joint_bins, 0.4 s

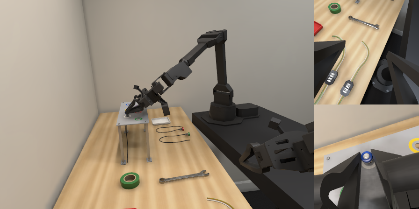R joints 28 10 108 -65 34 -94, 552 -326 181, 79 -16 -60, -18 -98 1, 16. L joints 42 -7 126 59 28 93, 316 131 190, 22 -74 -64, -98 -18 -13, 66. Camera 589 467 443, -18 -94 -29, -98 21 -5

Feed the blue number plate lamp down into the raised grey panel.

128 132 132 117 125 141 46 128 128 128 128 128 128 255
